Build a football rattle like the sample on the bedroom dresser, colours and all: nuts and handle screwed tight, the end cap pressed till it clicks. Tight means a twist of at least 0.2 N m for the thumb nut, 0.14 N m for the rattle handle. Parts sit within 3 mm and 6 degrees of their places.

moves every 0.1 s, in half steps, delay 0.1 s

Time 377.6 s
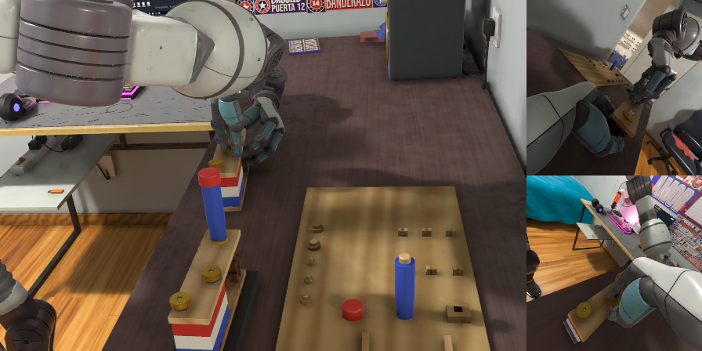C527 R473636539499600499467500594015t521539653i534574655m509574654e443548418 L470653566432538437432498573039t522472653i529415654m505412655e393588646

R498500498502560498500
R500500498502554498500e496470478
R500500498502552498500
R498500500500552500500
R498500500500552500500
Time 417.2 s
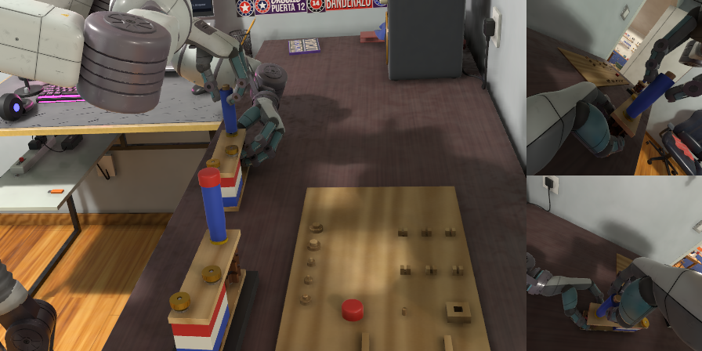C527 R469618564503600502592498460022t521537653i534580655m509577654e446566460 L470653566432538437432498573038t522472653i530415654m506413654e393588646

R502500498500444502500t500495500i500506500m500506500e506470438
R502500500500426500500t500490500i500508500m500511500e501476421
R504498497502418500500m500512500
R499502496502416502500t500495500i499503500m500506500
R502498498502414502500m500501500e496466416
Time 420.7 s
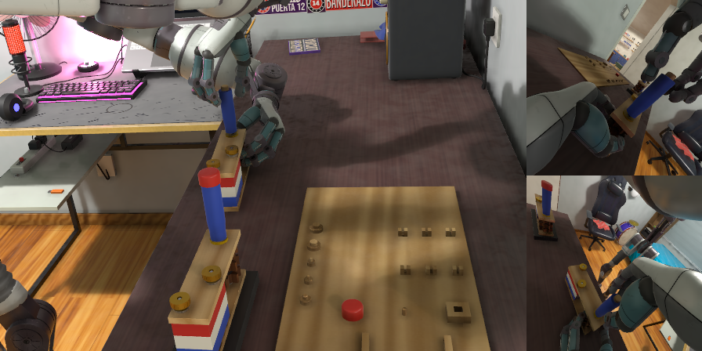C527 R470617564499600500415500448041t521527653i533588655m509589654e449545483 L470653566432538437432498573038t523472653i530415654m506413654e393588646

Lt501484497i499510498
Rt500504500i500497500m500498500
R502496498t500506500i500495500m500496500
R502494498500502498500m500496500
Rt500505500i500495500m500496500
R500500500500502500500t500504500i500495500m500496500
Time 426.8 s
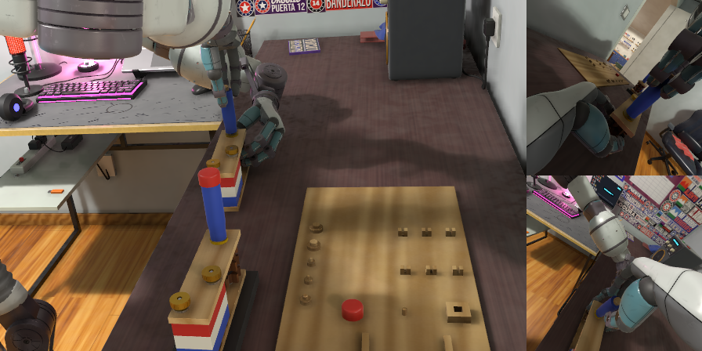C527 R470617564501600499514500599040t522528653i534588655m509588655e448540429 L470653566432538437432498573038t522472653i529415654m506413654e393588646

R502500502502436502500e498546525
R500500502500430502500
R500500502498424502500
R500498502498418502500
R501500504498416502500
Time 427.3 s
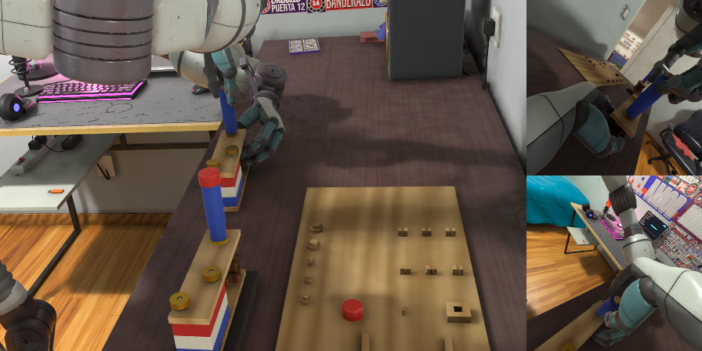C527 R470617564501600501462500592040t522528653i534588655m509588655e448548436 L470653566432538437432498573038t522472653i529415654m506413654e393588646

R501500504498416502500e512506591
R498500502498416500500
R498498502498416500500
R498500502498416500500e507484598
R500500502496416499500
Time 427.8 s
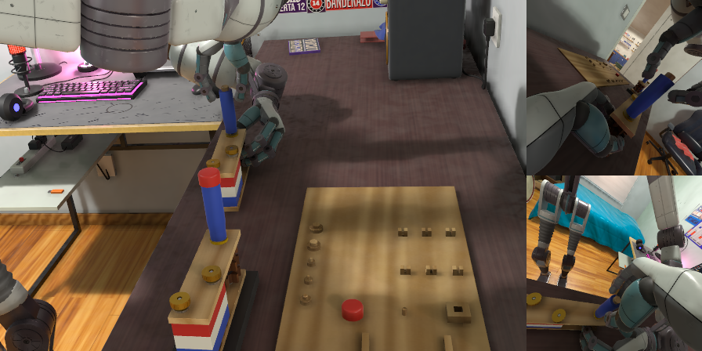C527 R470617564500600502407499537040t522528653i534588655m509588655e450551456 L470653566432538437432498573038t522472653i529415654m506413654e393588646

R500498502496416499500
R498500502496416499500e497478588
R498498502498416498500
R500498500498428498500
R498500500496444499500e496480545
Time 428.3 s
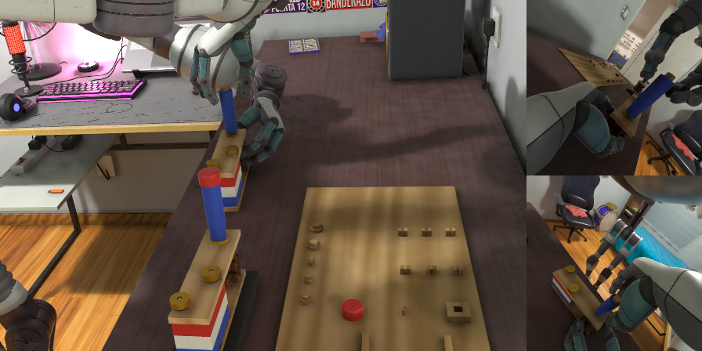C527 R470617564500600502406501467040t522528653i534588655m509588655e450546477 L470653566432538437432498573038t522472653i529415654m506413654e393588646

R500500498496466499500
R500498500
hold
hold
hold
Rt500502500i500497500m500497500
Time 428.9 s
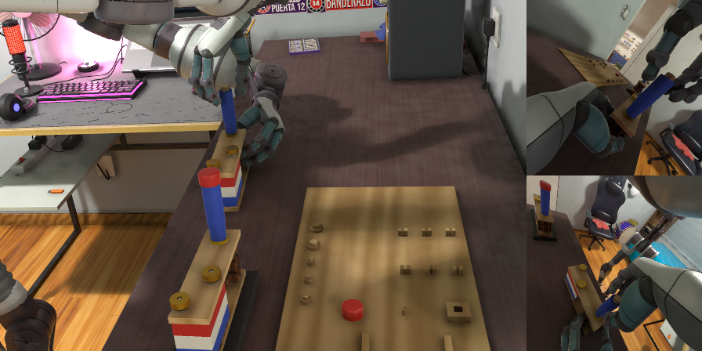C527 R470617564500600500414500449040t522528653i534588655m509588655e449544483 L470653566432538437432498573038t522472653i529415654m506413654e393588646

Rt500505500i500495500m500495500
R500500500500502500500i500495500m500495500
Rt500504500i500495500m500495500
Rt500504500i500495500m500495500
R500500500500502500500i500495500m500495500
Rt500504500i500494500m500495500
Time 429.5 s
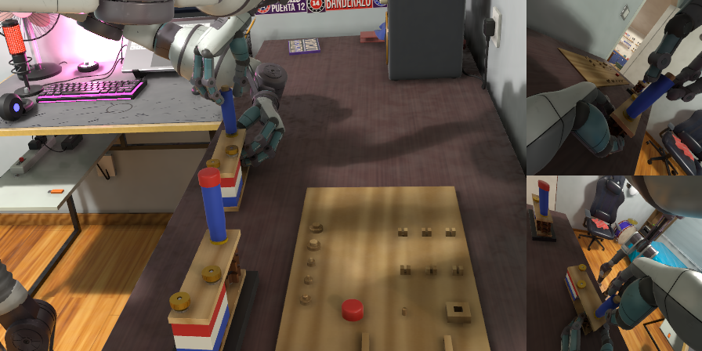C527 R470617564500600500414500450026t522534653i534581655m509580655e449544483 L470653566432538437432498573038t522472653i529415654m506413654e393588646

R500500500500502500500t500504500i500494500m500495500
R500500500500508500500t500501500i500499500m500495500
R500500500500520500500t500499500m500498500
R500500500500544500500t500506499i499496499m500498499
R500500498500566500500t501512497i499492498m500496498e505516448
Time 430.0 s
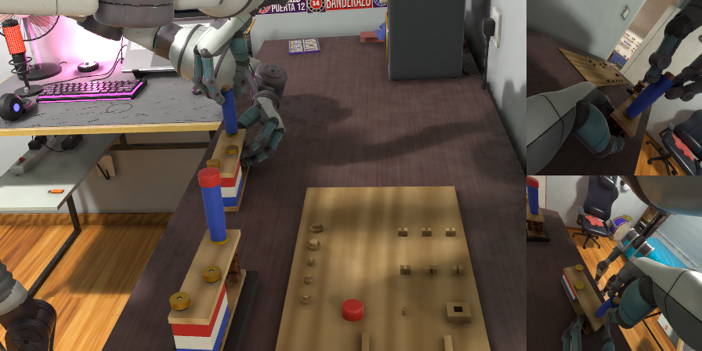C527 R470617564500600500409500459022t522534654i534578655m509576655e449545482 L470653566432538437432498573038t522472653i529415654m506413654e393588646

R502500498500580500500t501513497m500496498
R502500498502584500500t502514496i499492497m499495497e505518420
R500500500502584502500t503515496i498491497
R500500498502584502500m499494497e498516407
R500500498502584502500m500495498
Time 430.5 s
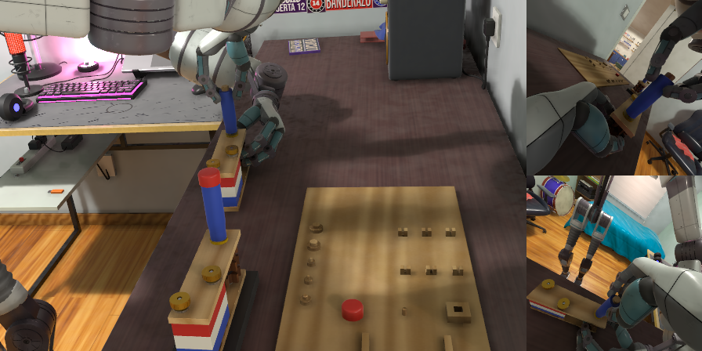C527 R470617564501600499403501525018t521537653i534577655m508574654e450549466 L470653566432538437432498573038t522472653i529415654m506413654e393588646

R500500498502584500500e493508402
R500500498502584500500
R500500498504582499500e490496406
R500500498504582499500
R500500498504582499500
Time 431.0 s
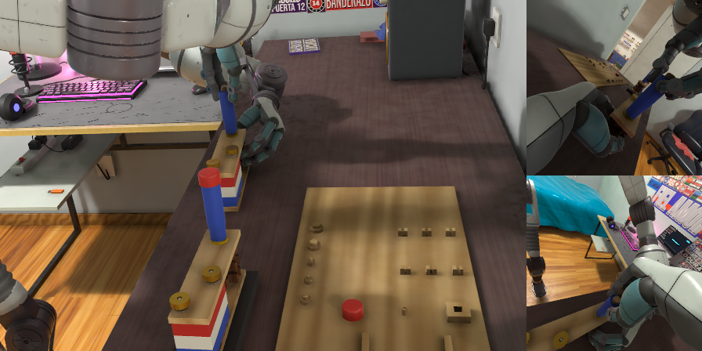C527 R470617564500600498444501583018t521537653i534577655m509574653e449550444 L470653566432538437432498573038t522472653i530415654m506413654e393588646

R498500498502578500500e493468436
R498500498502574500500
R498500500502568500500
R498500500502566500500e493486471
R498500500502564498500
